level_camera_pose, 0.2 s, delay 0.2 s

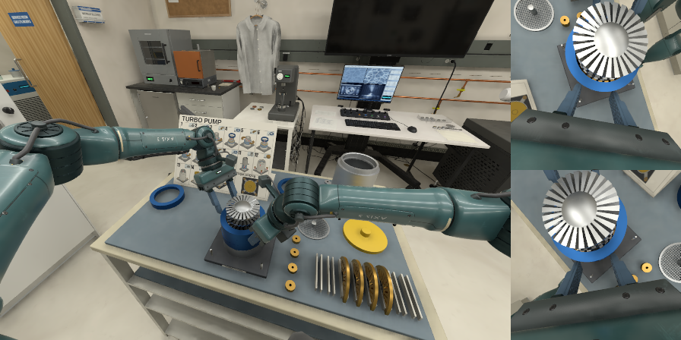R 16 423 325, -32 89 33, 72 0 69, 52. L -85 419 428, 31 90 -31, -71 0 -70, 52. Base. Head 11 34. Camera 548, 0 57 82, 100 0 0
R504606331468589533572500569052 L479605357531590469429500430052 B500500500 E500500

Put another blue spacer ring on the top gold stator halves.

R505604330467588534572500570021 L478604358533588467428500430021
